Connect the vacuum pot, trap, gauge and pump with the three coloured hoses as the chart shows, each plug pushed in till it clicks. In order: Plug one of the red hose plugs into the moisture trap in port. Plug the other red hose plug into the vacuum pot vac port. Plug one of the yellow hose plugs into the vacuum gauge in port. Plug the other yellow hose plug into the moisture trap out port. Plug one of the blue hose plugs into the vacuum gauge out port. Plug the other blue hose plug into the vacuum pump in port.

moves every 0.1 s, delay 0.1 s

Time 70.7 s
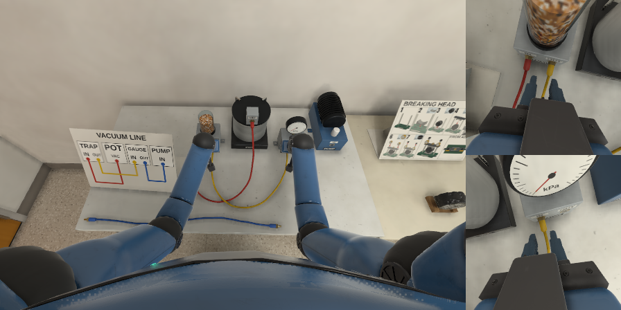C559 R560703380505589546599500488028e553648273 L471702379496589546600501507028e453646275

R491502471500518499500 L471493457500483501500
R491503472500517500500 L471493457500483501500
R492503470500517500500 L471492455500484501500
R492502469500517500500 L470491454500484501500
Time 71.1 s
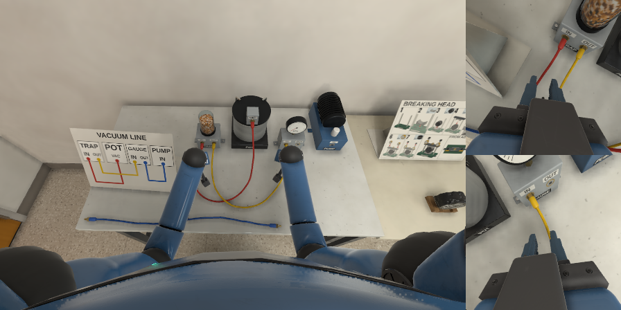C559 R557703368517588544594500465028e552650261 L460698362486589544596501528028e448650256

R491502469500517499500 L468492456501483501500
R491503469500518499500 L464495459501483500500
R491504470500518500500 L458500465500483500500
R491504470500517500500 L454504472500483501500
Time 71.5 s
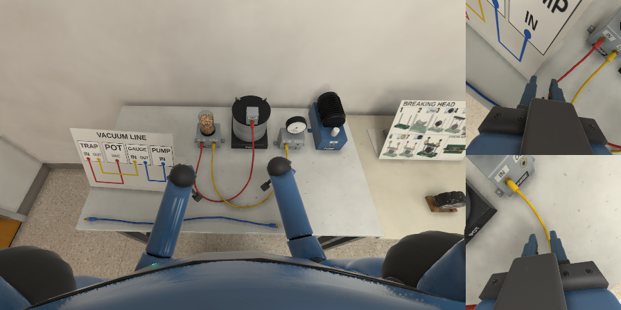C559 R552704353530588538579499439028e552651253 L444694341474588540585500553028e444651240

R491504470500517500500 L452507479500483501500
R491504470500518500500 L450509483500483501500
R491504470500518500500 L449509483500484501500
R490504469500517499500 L449509483500484501500
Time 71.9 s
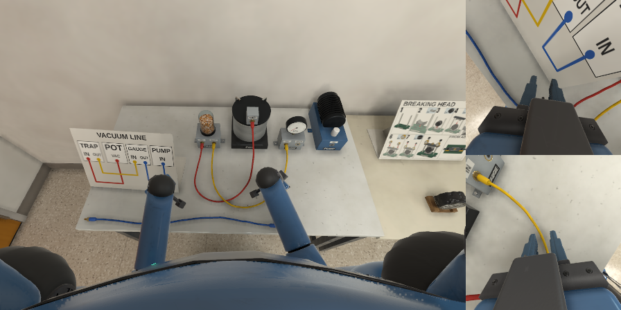C559 R548706339539588529560500420028e554651248 L424697330465588532568500573028e445650231

R490503469500517499500 L450509484500484501500
R490503469500518500500 L450509484500484501500
R490504469500518500500 L449510484501484501500
R490504469500517500500 L449510484501484501500
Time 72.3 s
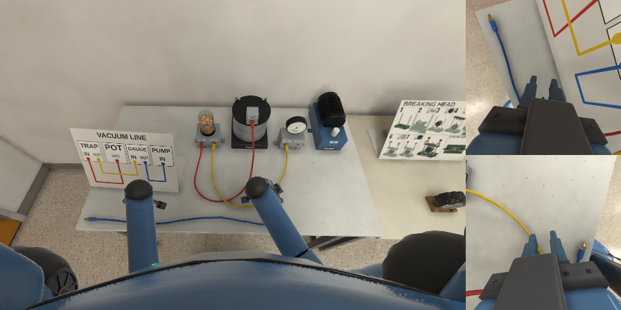C559 R544707325546587518536500407028e556651245 L401701323458588523549500587028e449650233

R490503469499517500500 L450509484500484501500
R490503470499517500500 L450508484500484501500
R492503474500515500500 L450509484500484501500
R493503478500513500500 L451509484500484501500
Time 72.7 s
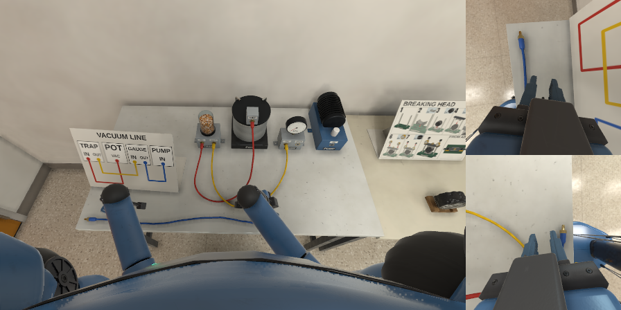C559 R540709312549587505511500401028e557651244 L379706315453587513526500596028e449651240

R495502484500509500500 L456508486500486501500
R496501490500505500500 L464506488500488501500
R498500495 L475504492500491501500
R500500499499501500500 L484502495500495501500
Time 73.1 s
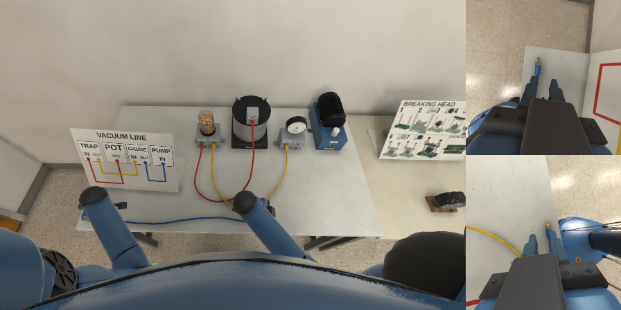C559 R538710304550587499497501400028e559650243 L361709309451587503505500600028e443651248

L492500497500498501500
hold
L500500500
hold
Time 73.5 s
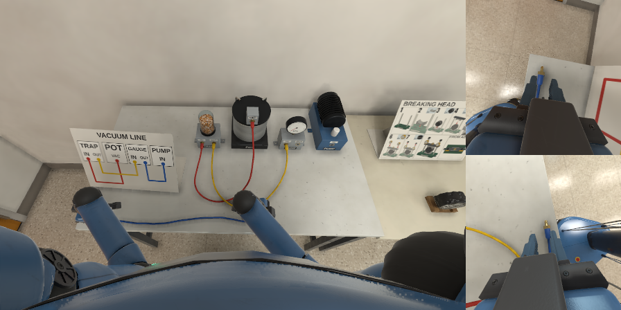C559 R537710304550586498496500400028e558650244 L356710307450587501500499600028e441651250

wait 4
L500500501
R500500501
L500499501
hold
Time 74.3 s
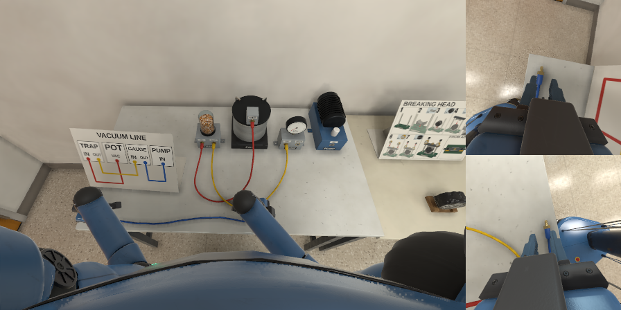C559 R537710304550587498496500400028e558651244 L356710308450587501501500600028e441651250

hold
R503508496500502501500 L497509497500499500500
R506517493501503501500 L494517495500498500500
R506521494 L495520496
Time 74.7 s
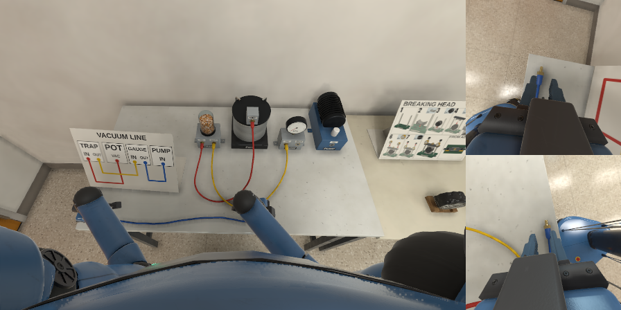C559 R538711303550587497494500400028e558650243 L356712307450587500500500600028e440651250

R503520497500501500500 L498519498
R501515499 L499514499
R500509500 L499509500
R500504500 L500505500
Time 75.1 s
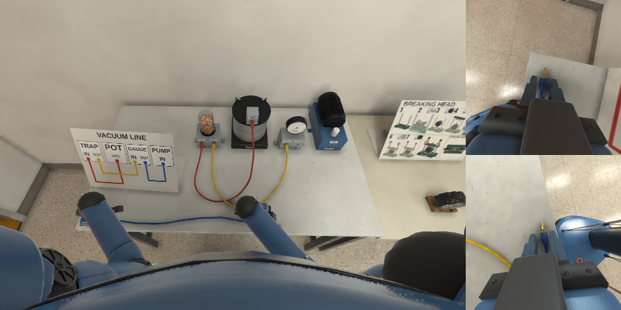C559 R540720302550587496492500400028e559650243 L354720306450587500499500600028e439651252

hold
hold
R500500500500500500472 L501499499499500500472
hold
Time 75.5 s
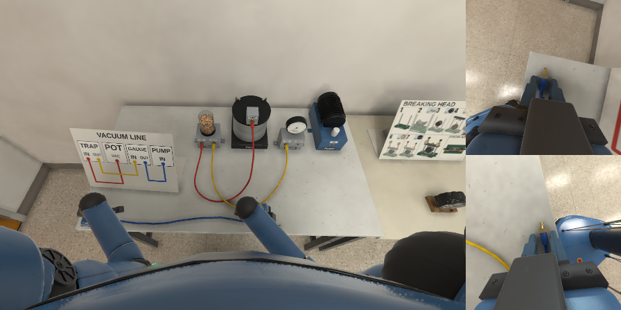C559 R540721302549587496492500400028e559650243 L354721306450587500499500600028e439650252

hold
L499500501
hold
L500500500
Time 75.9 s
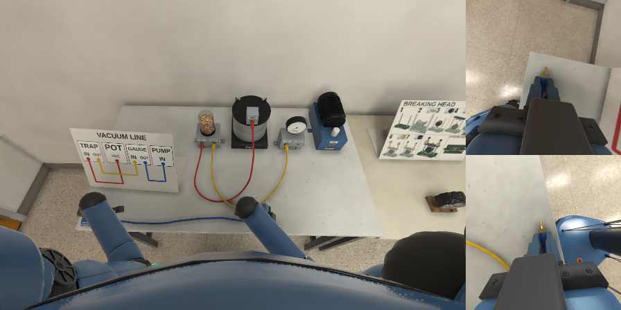C559 R540721302549587496492500400014e559650243 L354721306450586499499500600014e439650252

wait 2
R499484505 L505484499
R499471511500499500500 L511470500
R505472517500493500500 L526469505500504499500
R513480522500486500500 L540475510500509499500
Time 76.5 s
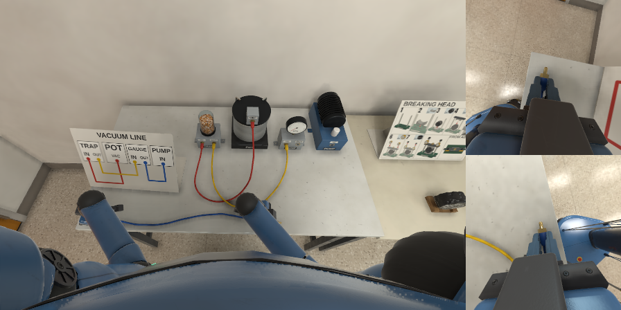C559 R539714304549587497493500400014e558650243 L356714306450586499499500600014e441651250

R517488522500483500500 L548482512500511500500
R518495521500482499500 L551487513500512500500
R518497521500481499500 L552490514500513500500
R517497521501481500500 L552490515500513499500
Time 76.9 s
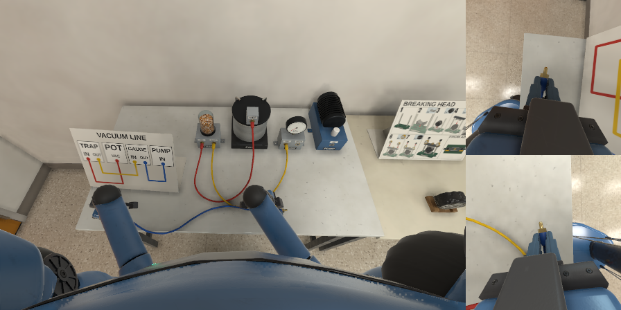C559 R546708314549587508517499401014e558650241 L376705311450586507514501599014e448651240

R517498521501481500500 L552490514501513499500
R517498521500481500500 L552491514500513499500
R517497520500482500500 L552491514500513499500
R517497520500482500500 L553490514500513499500
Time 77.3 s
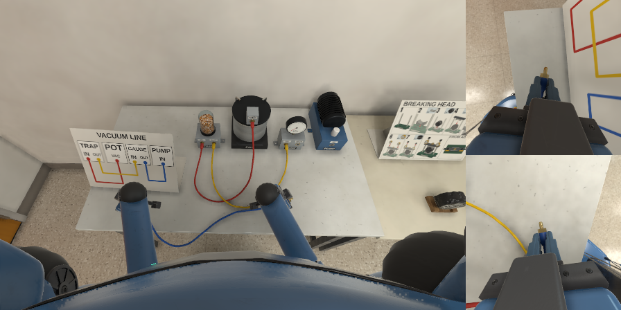C559 R553707323544587521544499410014e558650238 L399701318453586516533500594014e449650231

R516498520500481500500 L553490514500513499500
R516498520501481500500 L553490515500513499500
R516497520501482500500 L553490515500513499500
R516497520500482500500 L553490514500513499500
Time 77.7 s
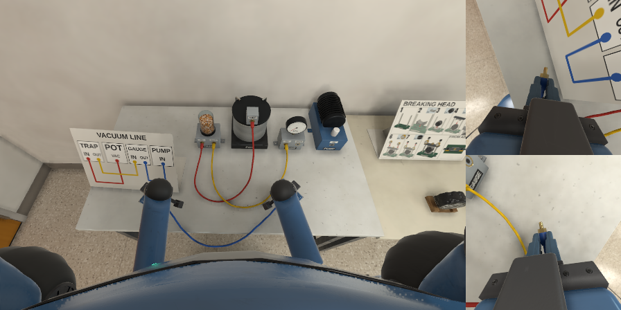C559 R561707332536587533568500426014e556650235 L422696324457587525551500586014e445649229

R516497520500482500500 L553490514500513499500
R516497520500482500500 L553490515500513499500
R516497520500482500500 L553490514500512499500
R516498519500481500500 L554490514500512499500
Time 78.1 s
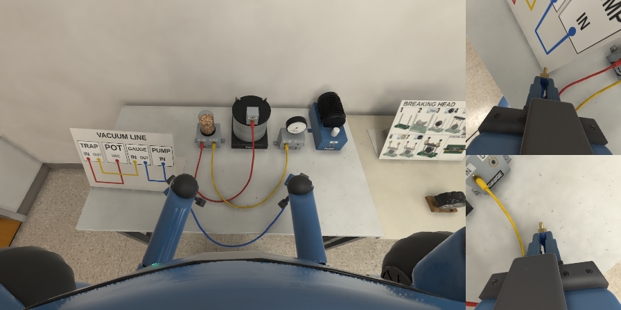C559 R568705342526587542585500448014e553650237 L445692330463587533567500574014e442650235

R516498519500481500500 L554489514500513499500
R516497519500482500500 L554489514500513500500
R516497519500482500500 L554490514500513500500
R516497518500482499500 L553490514499513499500
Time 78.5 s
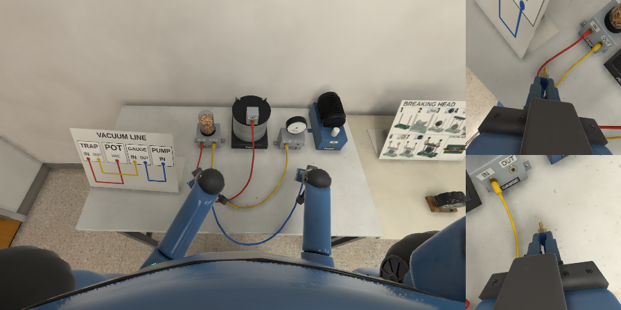C559 R575704350513587547597500474014e552651244 L468687336470586540580500561014e445651246

R516497518500482499500 L553489514499513499500
R515497518500482500500 L554489513500513499500
R514497517500483500500 L553489513500513499500
R513497514500484500500 L552489513500513499500
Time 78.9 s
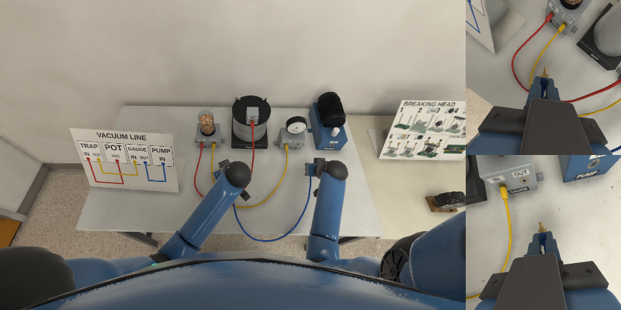C559 R582703358499587549600500502014e554651255 L492683343478587545590500544014e454650257

R510498511500488500500 L549490512500512499500
R507498508500492500500 L544491510500511500500
L534492507500508500500
L523494505500505499500
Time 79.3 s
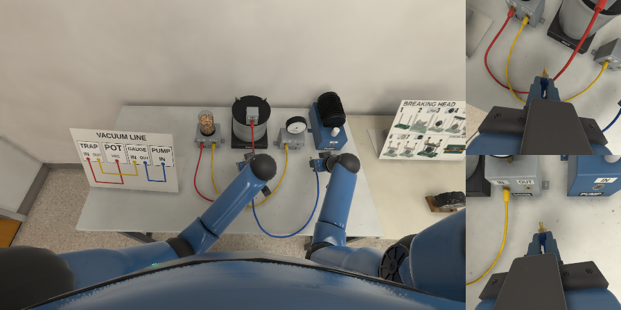C559 R586703364490587548598500520014e558650263 L513678348487587548596500527014e465646266

L511497502500503499500
hold
R500500500
hold
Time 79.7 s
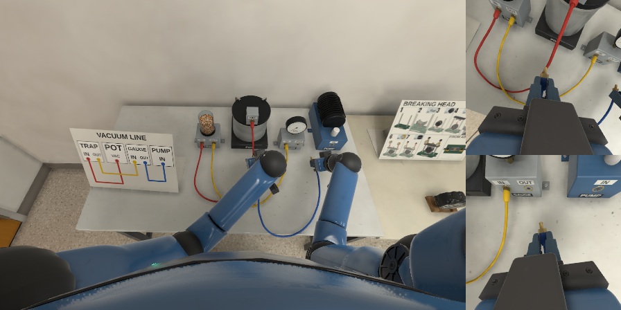C559 R586702364490587548598500521014e559650263 L519677350490587548598500522014e469645268

hold
B504498496
B511496489
R500500501499499500500 B518493482
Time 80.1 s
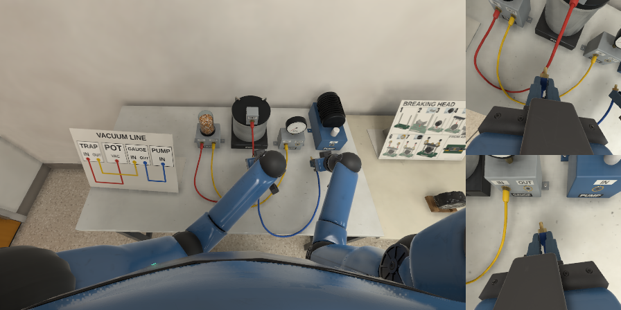C559 R587702364490587548598500521014e559650264 L519677350490587548598499522014e469645268

B524490476
B529488471
B532487467
B532486466
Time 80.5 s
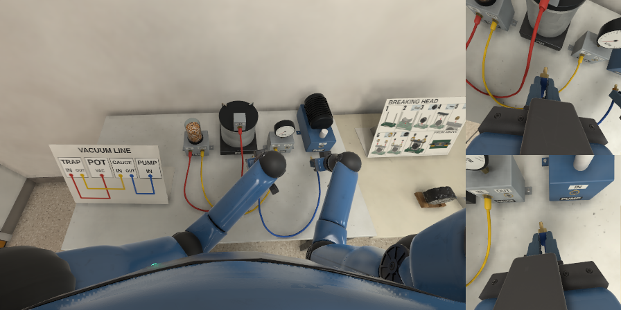C559 R587702364490588547598500522014e559650264 L519677350490587548598499522014e469645268

B532486467
B530487469
B525489473
B520492479
